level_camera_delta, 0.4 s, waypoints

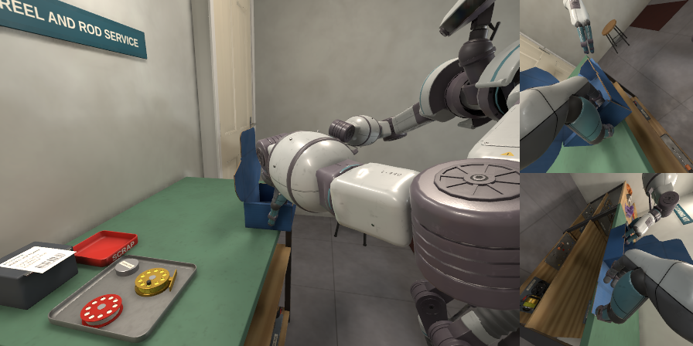R 198 325 1064, -50 82 27, -44 2 -90, 56, tips 21 20 153, 30 96 155, 6 96 154. L 39 352 752, -24 97 0, -28 -7 -96, 21, tips 21 -38 153, 30 -81 154, 6 -78 153. Base. Camera 1211, 0 27 96, 100 1 0

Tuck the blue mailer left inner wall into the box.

R531578528513495516500t500500500i500500500m500500500 L492500514484493483521t500513501i500488501m500488502 B500500500
